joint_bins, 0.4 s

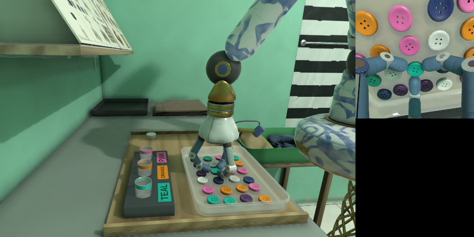R joints -37 42 -28 113 34 34 -64, 472 111 812, 0 0 -100, 63 78 0, 24, tips 0 -20 133, 18 10 133, -17 10 133. Torso joints 525. Base. Camera 570 592 1092, 0 -96 -28, -100 0 2

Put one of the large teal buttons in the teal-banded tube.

128 128 128 128 128 128 128 9 128 131 128 125 127 128 131 126 129 128 128 128 128
